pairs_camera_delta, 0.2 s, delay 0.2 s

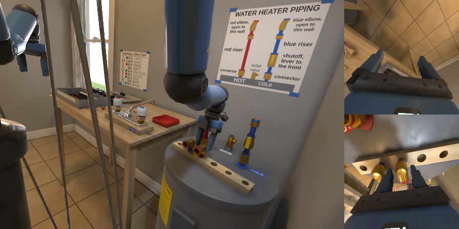R 135 133 677, -24 95 18, 68 29 -67, 48. L -628 -199 715, -18 91 38, -98 -20 1, 94. Camera 387, 13 -95 -28

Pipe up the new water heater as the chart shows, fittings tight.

R: position x=-3 y=+22 z=+7 rotation rx=+0.1 ry=+0.0 rz=-0.1 | L: position x=+0 y=+0 z=+0
